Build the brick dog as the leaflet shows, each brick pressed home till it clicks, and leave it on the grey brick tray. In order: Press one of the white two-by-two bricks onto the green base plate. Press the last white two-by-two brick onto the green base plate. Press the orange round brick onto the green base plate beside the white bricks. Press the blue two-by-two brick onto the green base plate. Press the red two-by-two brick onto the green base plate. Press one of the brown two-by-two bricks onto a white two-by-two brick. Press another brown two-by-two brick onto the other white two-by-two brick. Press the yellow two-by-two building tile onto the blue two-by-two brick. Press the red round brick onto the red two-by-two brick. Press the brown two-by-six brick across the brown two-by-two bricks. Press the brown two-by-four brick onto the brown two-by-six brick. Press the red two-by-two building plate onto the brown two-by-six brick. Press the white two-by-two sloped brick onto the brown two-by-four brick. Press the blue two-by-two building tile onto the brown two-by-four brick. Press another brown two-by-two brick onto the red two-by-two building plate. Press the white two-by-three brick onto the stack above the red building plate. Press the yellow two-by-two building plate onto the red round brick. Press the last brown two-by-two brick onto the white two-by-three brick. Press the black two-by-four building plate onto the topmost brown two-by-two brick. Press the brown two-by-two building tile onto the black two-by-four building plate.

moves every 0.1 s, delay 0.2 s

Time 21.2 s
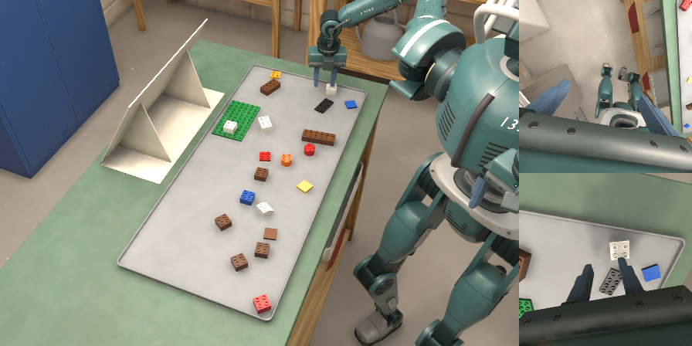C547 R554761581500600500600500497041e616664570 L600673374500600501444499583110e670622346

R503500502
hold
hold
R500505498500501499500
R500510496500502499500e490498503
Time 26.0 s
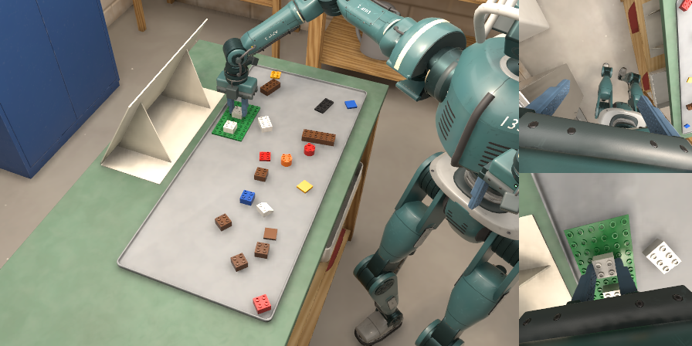C547 R485765552500600500593500464031e550673562 L600674374500600501444499583110e670622346

R500509500
R500510500
hold
hold
hold
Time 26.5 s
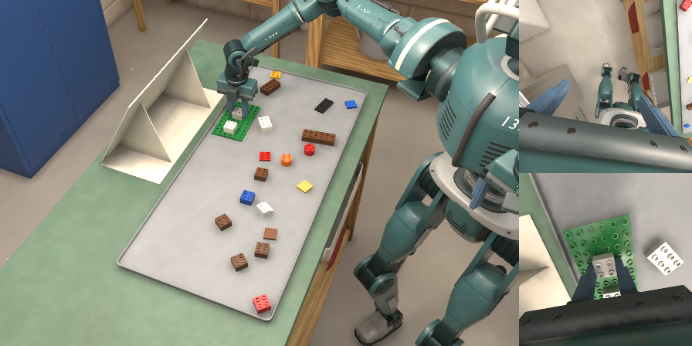C547 R485766552500600500593500464031e549674561 L601674374500600501444499583110e670622346

R500504500
R500501500500500500510
R500500500
hold
hold
R500497500
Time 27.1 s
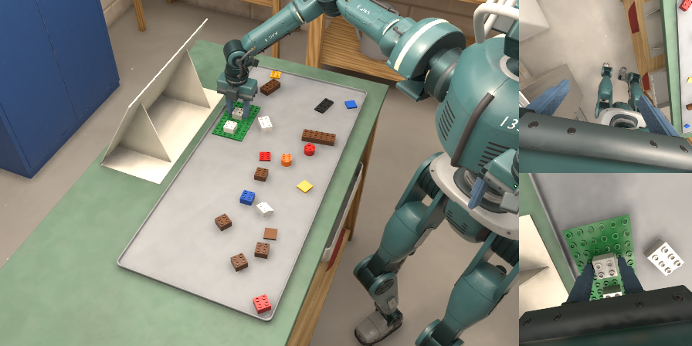C547 R485766552500600500593500464041e549673561 L600674374500600501444499583110e670622346

R500487500
R502476497
R513477482500496500500
R524485467501493500500
R531494459500491500500
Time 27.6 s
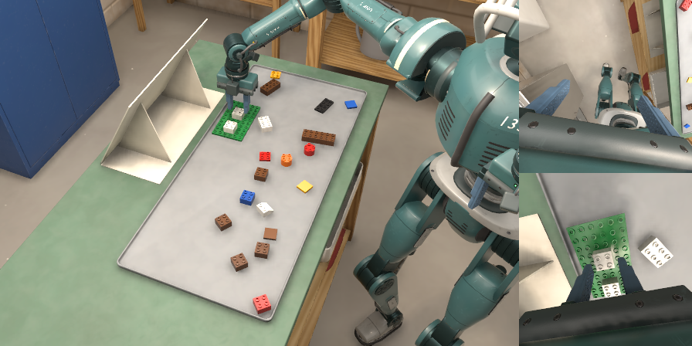C547 R486760550500600500593500464041e552672563 L600674374500600501444499583110e670622346

R533500456500491500500
R533502456500491500500
R532503456499490499500
R533503455499490499500e499504500
R532503456500490500500
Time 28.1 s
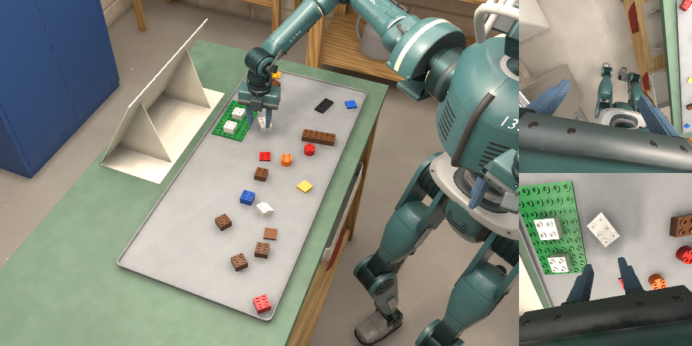C547 R503758528500600501598501481041e557667566 L600674374500600501444499583110e670622346

R530505459500491500500
R525506466500493499500
R518508476499495499500
R511509484499496500500
R506506492
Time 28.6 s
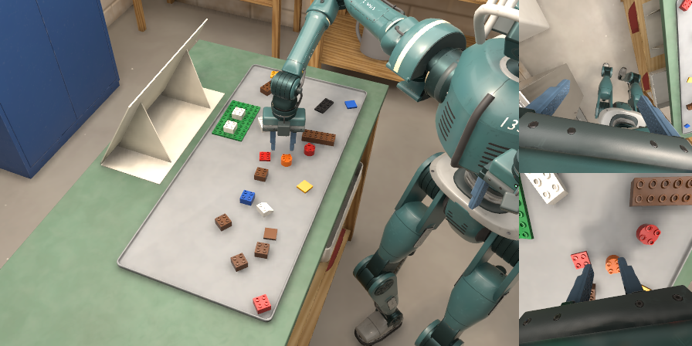C547 R519760507500600501600500496041e554670564 L600674374500600501444499583110e670623346

hold
hold
hold
R499505500500501500500
R499510499
R500512499
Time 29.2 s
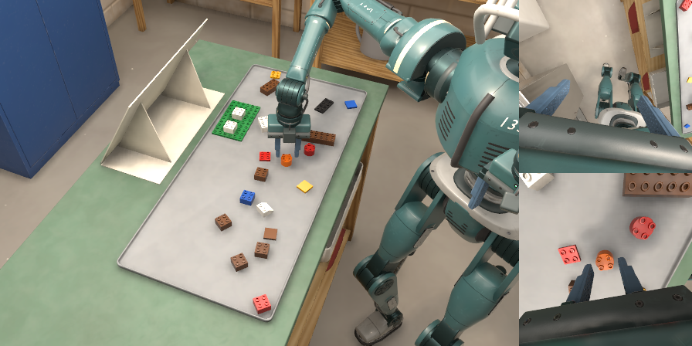C547 R521762504500600500600500499041e552671563 L600674374500600501444499583110e670623346

R500511499500501500500
R500508500
R500505500
R500503500
hold
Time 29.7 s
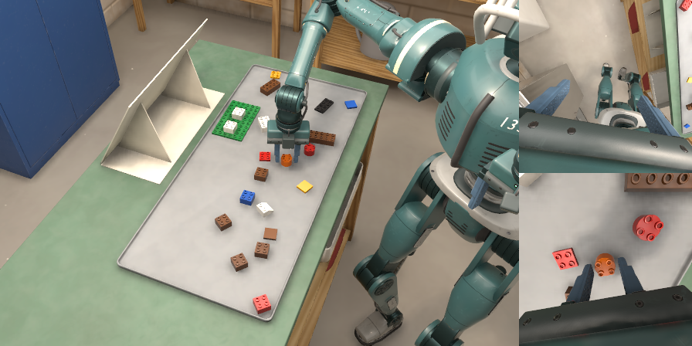C547 R521767504500600500600500497041e549673561 L600674374500600501444499583110e670623346

hold
R500500500500500500460
hold
hold
hold
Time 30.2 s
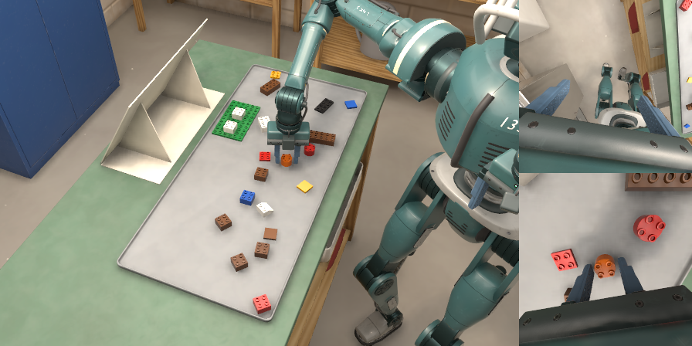C547 R521768504500600500600500497037e549674561 L600674374500600501444499583110e670623346

hold
hold
R497490504
R493481510500502500500
R482480522500506500500
R472485535500509499500
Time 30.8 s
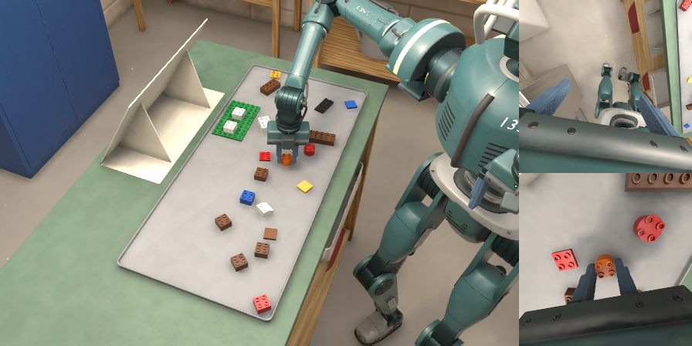C547 R520767504500600500600500497031e550673562 L600674374500600501444499583110e670623346

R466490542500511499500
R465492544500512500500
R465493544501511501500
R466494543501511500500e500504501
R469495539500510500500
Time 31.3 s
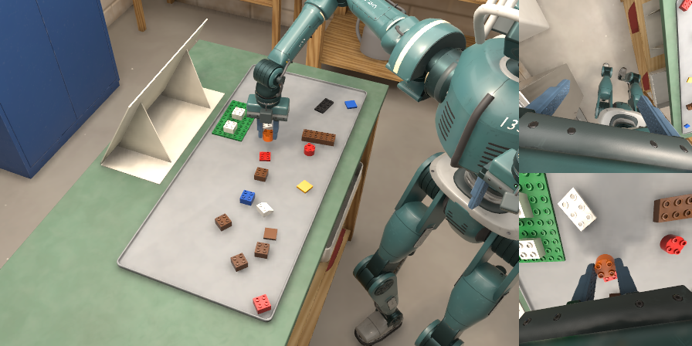C547 R506759522501600500598499481031e556668565 L600674374500600501444499583110e670623346

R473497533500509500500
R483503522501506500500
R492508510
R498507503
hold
